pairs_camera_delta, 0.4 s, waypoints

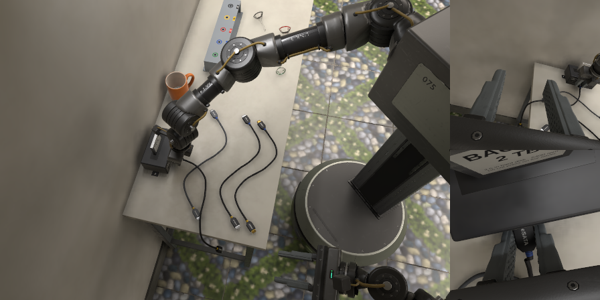R -172 23 1279, -22 35 91, 24 -89 39, 22. L 125 256 791, -91 -4 41, 21 -90 38, 44. Camera 1203, -3 -41 -91

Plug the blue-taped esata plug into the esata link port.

R: position x=+4 y=-1 z=-5 rotation rx=-0.1 ry=+0.3 rz=+0.4 grip=+17 | L: position x=+1 y=+0 z=+0
